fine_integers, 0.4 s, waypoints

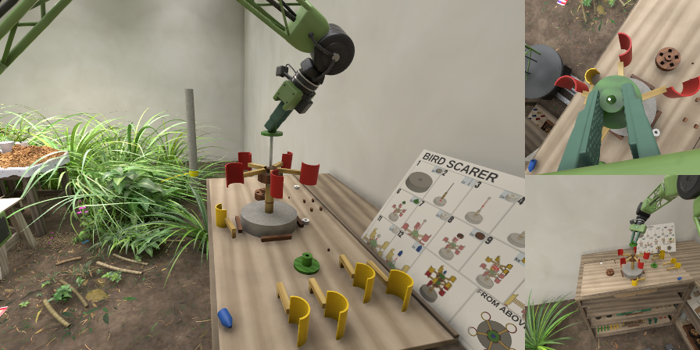R 871 89 303, -39 48 -79, 78 62 -1, 22. Base. Camera 616 -593 413, 31 90 -32, 95 -32 3
87083,8884,30299,-10951,-22664,-3698,2228,0,0,0

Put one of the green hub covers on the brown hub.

87058,8899,22964,-10958,-22676,-3692,0,0,-7,-2
